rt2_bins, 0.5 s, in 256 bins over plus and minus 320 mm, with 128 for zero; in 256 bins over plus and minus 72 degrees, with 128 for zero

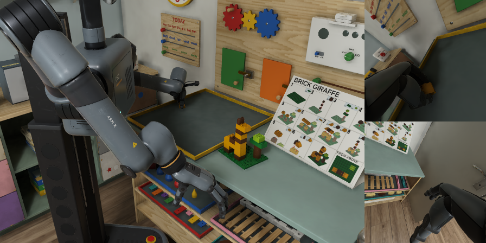R 395 -315 871, 0 0 -100, 100 0 0, 96, tips 17 -13 122, 29 106 123, 6 107 125, -18 107 121. L 237 607 722, 1 1 -100, 18 -98 -1, 25, tips 16 -26 123, 25 -68 124, 6 -67 125, -13 -40 63. Base. Camera 438 -987 1464, -11 88 -47, 99 12 -1

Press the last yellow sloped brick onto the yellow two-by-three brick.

0 128 128 128 128 128 128 0 128 128 128 128 128 128 128 128 128 128 128 128 128 128 134 128 128 128 228 128 128 128 128 128 128 128 129 128 128 128 127 128 128 128
